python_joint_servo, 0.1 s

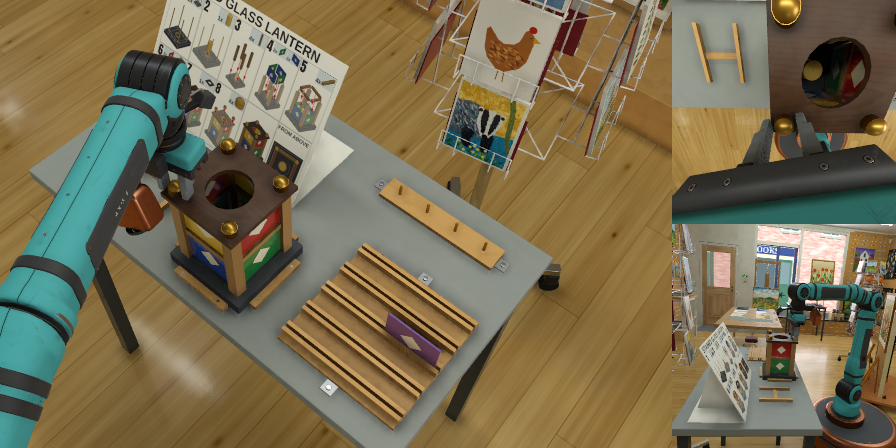R joints -26 -10 101 0 88 -167, 504 218 212, 0 0 -100, 22 -97 0, 33. Camera 78 -397 1172, 46 32 -83, 62 -78 4
arm.servo_j([-0.456, -0.173, 1.769, 0.001, 1.542, -2.911])
arm.gripper.move(0.033)

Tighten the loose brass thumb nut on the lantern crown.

arm.servo_j([-0.456, -0.173, 1.769, 0.001, 1.542, -2.912])
arm.gripper.move(0.000)
